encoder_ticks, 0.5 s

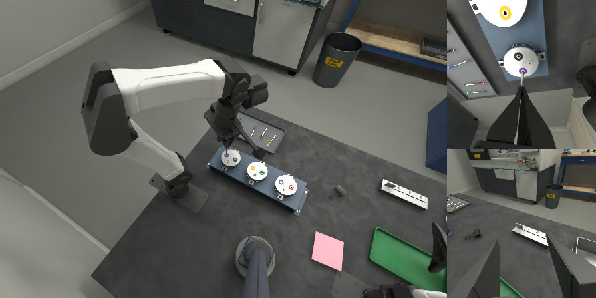R joints -65 3 143 61 18 54, 283 -368 128, 80 53 -27, 58 -80 14, 75. L joints 30 -19 121 79 105 95, 219 210 112, 11 24 -96, -90 43 0, 4. Camera -99 36 633, 48 28 -83, 51 -86 0
1311,2087,3673,2737,2249,2660,75,2393,1830,3426,2951,3246,3126,4

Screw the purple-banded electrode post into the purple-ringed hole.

1311,2087,3673,2737,2249,2660,75,2385,1781,3461,2813,3169,2434,0
